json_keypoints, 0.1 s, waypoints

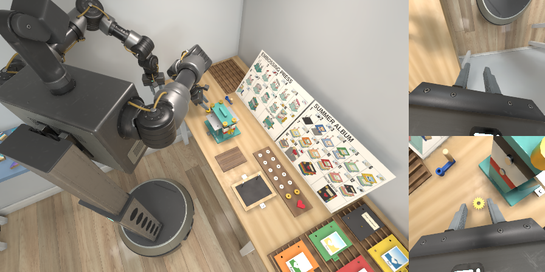R 573 -199 60, 19 -46 -87, -93 -38 0, 46. L 490 59 153, 0 0 -100, -44 90 0, 32. Base. Camera -205 -533 1027, 49 23 -84, 37 -93 -4
{"right": {"points": [550.2, -143.7, 163.9, 603.3, -186.9, 60.0, 542.6, -211.7, 59.9]}, "left": {"points": [489.8, 59.0, 273.2, 478.2, 82.1, 153.2, 501.2, 35.8, 153.2]}, "base": [0.0, 0.0, 0.000]}

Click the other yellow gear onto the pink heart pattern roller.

{"right": {"points": [553.9, -153.1, 128.9, 607.0, -196.2, 25.0, 546.3, -220.9, 24.9]}, "left": {"points": [489.9, 58.8, 273.3, 478.1, 82.5, 153.4, 501.4, 36.3, 153.2]}, "base": [0.0, 0.0, 0.001]}
